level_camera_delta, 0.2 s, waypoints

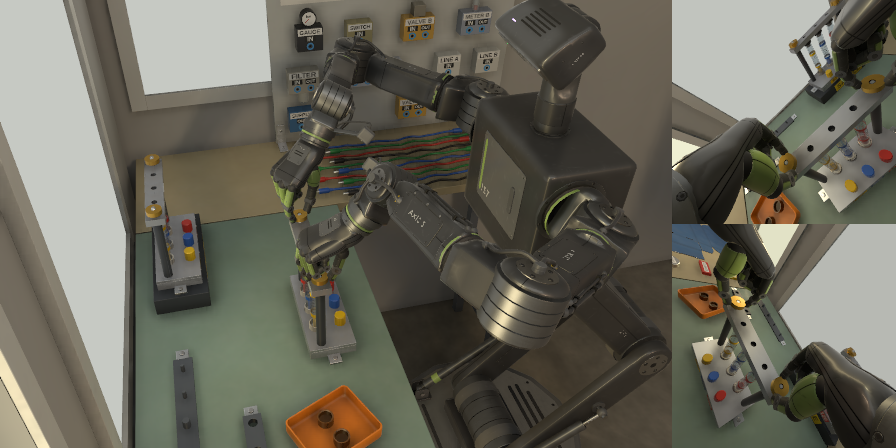R -72 758 979, -3 100 -3, -67 -4 -74, 13, tips 15 27 124, 15 66 125, 6 45 63, -10 43 56, -22 42 50. L -31 759 806, -5 100 0, 100 5 6, 13, tips 15 -27 124, 15 -66 125, 7 -45 62, -10 -43 56, -22 -41 51. Base. Camera 959, 0 63 78, 100 0 0

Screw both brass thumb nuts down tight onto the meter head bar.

R500500500500515500487t501514496i502486496m500500500r500499500l500500500 L500500500500515500487t501485496i502514496m500500500r500500500l501501501 B500500500
